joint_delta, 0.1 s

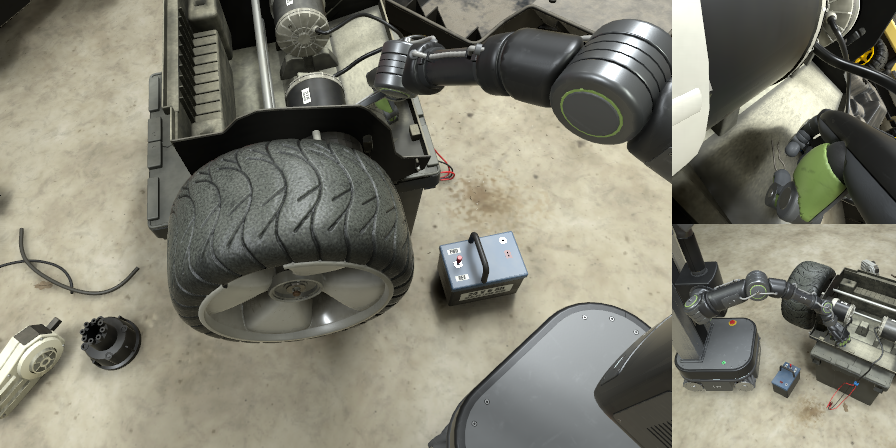R joints 114 -11 0 58 -33 -36 57, 649 -119 368, -12 -7 -99, 90 -43 -8, 10, tips 19 33 97, 21 68 97, 6 50 70, -13 46 64, -26 43 58. Torso joints 268. Camera 172 295 1119, 42 -23 -88, -63 -77 -10

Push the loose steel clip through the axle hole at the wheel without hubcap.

R497498498502498507501501t500499501i499502501m500500500r500500500l500500500
